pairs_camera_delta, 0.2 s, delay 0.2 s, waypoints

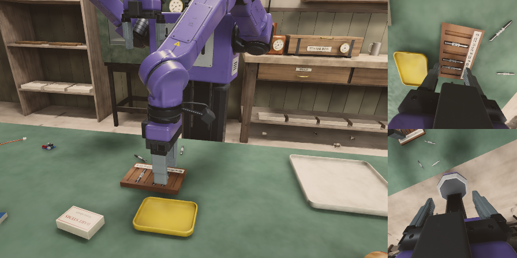R -146 -247 710, -3 92 40, -94 -16 31, 94. L -63 91 538, -3 92 40, 21 -38 90, 59. Camera 1096, 3 -92 -40

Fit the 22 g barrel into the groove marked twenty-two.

R: position x=+0 y=+0 z=+0 | L: position x=-47 y=-15 z=+4 rotation rx=+0.0 ry=-0.5 rz=-0.7
